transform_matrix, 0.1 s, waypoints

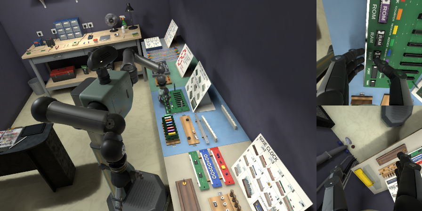R 428 -523 452, 0 0 -100, 0 100 0, 126, tips 0 -75 145, 23 74 147, 0 74 147, -23 74 147. L 156 577 43, 1 0 -100, 89 46 1, 22, tips 0 21 145, 23 -19 147, 0 -19 147, -23 -19 147. Base. Camera 789 -895 1188, -35 73 -59, 93 34 -13
right matrix: -1.000 0.000 -0.002 0.428 0.000 1.000 0.001 -0.523 0.002 0.001 -1.000 0.452; gripper: 0.126; thumb: 0.000 -0.075 0.145; index: 0.023 0.074 0.147; middle: 0.000 0.074 0.147; ring: -0.023 0.074 0.147
left matrix: -0.462 0.887 0.007 0.156 0.887 0.462 0.001 0.577 -0.002 0.007 -1.000 0.043; gripper: 0.022; thumb: 0.000 0.021 0.145; index: 0.023 -0.019 0.147; middle: 0.000 -0.019 0.147; ring: -0.023 -0.019 0.147
base: 0.000 0.000 0.000

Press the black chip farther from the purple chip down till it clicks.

right matrix: -1.000 0.000 -0.001 0.429 0.000 1.000 0.001 -0.524 0.001 0.001 -1.000 0.451
left matrix: -0.462 0.887 0.007 0.156 0.887 0.462 0.001 0.576 -0.003 0.006 -1.000 0.026; index: 0.023 -0.020 0.147
